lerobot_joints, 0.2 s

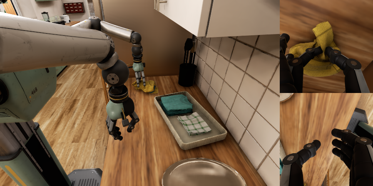R joints 128 31 -119 119 -68 24 -25, 459 -143 1110, 0 0 -100, -94 -33 0, 23, tips 0 -21 145, 23 19 147, 0 19 146, -23 19 146. L joints 113 61 -129 88 -72 12 39, 519 476 983, -1 0 -100, -25 97 0, 1, tips 0 5 145, 23 -78 145, 0 -13 146, -23 -78 145. Torso joints 807. Base. Camera 524 -529 1524, 0 84 -55, 100 -3 -4
{"right_j1.pos": 127.7, "right_j2.pos": 31.2, "right_j3.pos": -119.1, "right_j4.pos": 118.9, "right_j5.pos": -67.6, "right_j6.pos": 23.9, "right_j7.pos": -25.0, "right_grip.pos": 18, "right_thumb_x.pos": 0.0, "right_thumb_y.pos": -21.1, "right_thumb_z.pos": 145.0, "right_index_x.pos": 23.0, "right_index_y.pos": 19.1, "right_index_z.pos": 146.6, "right_middle_x.pos": 0.0, "right_middle_y.pos": 19.3, "right_middle_z.pos": 146.5, "right_ring_x.pos": -23.0, "right_ring_y.pos": 19.0, "right_ring_z.pos": 146.5, "left_j1.pos": 112.9, "left_j2.pos": 61.4, "left_j3.pos": -129.3, "left_j4.pos": 88.2, "left_j5.pos": -71.7, "left_j6.pos": 11.5, "left_j7.pos": 39.4, "left_grip.pos": 1, "left_thumb_x.pos": 0.0, "left_thumb_y.pos": 5.4, "left_thumb_z.pos": 144.6, "left_index_x.pos": 23.0, "left_index_y.pos": -78.4, "left_index_z.pos": 144.6, "left_middle_x.pos": 0.0, "left_middle_y.pos": -13.1, "left_middle_z.pos": 145.5, "left_ring_x.pos": -23.0, "left_ring_y.pos": -78.3, "left_ring_z.pos": 144.6, "t1.pos": 806.8, "forward.pos": 0.0, "left.pos": 0.0, "turn_left.pos": 0.0}

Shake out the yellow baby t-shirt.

{"right_j1.pos": 126.9, "right_j2.pos": 31.0, "right_j3.pos": -119.4, "right_j4.pos": 119.0, "right_j5.pos": -67.2, "right_j6.pos": 23.0, "right_j7.pos": -24.7, "right_grip.pos": 18, "right_thumb_x.pos": 0.0, "right_thumb_y.pos": -21.7, "right_thumb_z.pos": 144.7, "right_index_x.pos": 23.0, "right_index_y.pos": 19.4, "right_index_z.pos": 146.1, "right_middle_x.pos": 0.0, "right_middle_y.pos": 20.0, "right_middle_z.pos": 146.2, "right_ring_x.pos": -23.0, "right_ring_y.pos": 19.3, "right_ring_z.pos": 145.9, "left_j1.pos": 112.0, "left_j2.pos": 61.3, "left_j3.pos": -129.4, "left_j4.pos": 88.0, "left_j5.pos": -70.9, "left_j6.pos": 11.3, "left_j7.pos": 39.5, "left_grip.pos": 0, "left_thumb_x.pos": 0.0, "left_thumb_y.pos": -9.5, "left_thumb_z.pos": 136.4, "left_index_x.pos": 23.0, "left_index_y.pos": -78.0, "left_index_z.pos": 144.8, "left_middle_x.pos": 0.0, "left_middle_y.pos": 10.9, "left_middle_z.pos": 135.1, "left_ring_x.pos": -23.0, "left_ring_y.pos": -77.9, "left_ring_z.pos": 144.8, "t1.pos": 833.8, "forward.pos": 0.0, "left.pos": 0.0, "turn_left.pos": 0.0}
